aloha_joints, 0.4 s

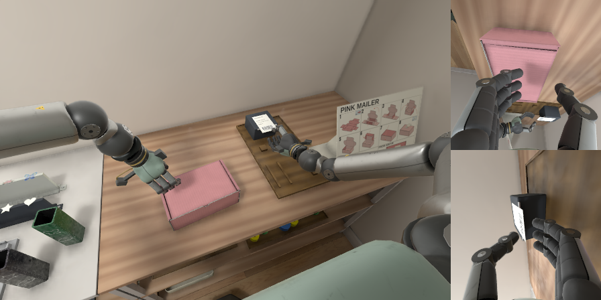R joints 62 67 -116 90 35 -23 -93, 658 -450 951, 94 0 -34, -34 0 -94, 23, tips 0 -21 145, 23 20 147, 0 20 147, -23 20 147. L joints 99 27 -111 101 -52 8 -8, 528 15 1024, 4 -34 -94, 99 11 0, 58, tips 0 61 145, 23 -14 147, 0 -15 147, -23 -14 147. Torso joints 847. Base. Head -20 48. Camera 130 -29 1571, 63 -23 -75, -34 -94 0
[1.731, 0.469, -1.940, 1.771, -0.899, 0.136, -0.138, 0.46, 0.000, 0.061, 0.145, 0.023, -0.014, 0.147, 0.000, -0.015, 0.147, -0.023, -0.014, 0.147, 1.091, 1.175, -2.024, 1.569, 0.605, -0.395, -1.628, 0.19, 0.000, -0.021, 0.145, 0.023, 0.020, 0.147, 0.000, 0.020, 0.147, -0.023, 0.020, 0.147, 0.847, 0.000, 0.000, 0.000, -0.348, 0.839]

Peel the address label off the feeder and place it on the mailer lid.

[1.731, 0.473, -1.941, 1.771, -0.899, 0.138, -0.142, 0.39, 0.000, 0.061, 0.145, 0.023, -0.006, 0.147, 0.000, -0.005, 0.147, -0.023, -0.005, 0.147, 1.091, 1.171, -2.022, 1.572, 0.604, -0.402, -1.631, 0.19, 0.000, -0.022, 0.145, 0.023, 0.020, 0.147, 0.000, 0.020, 0.147, -0.023, 0.020, 0.147, 0.847, 0.000, 0.000, 0.000, -0.348, 0.840]
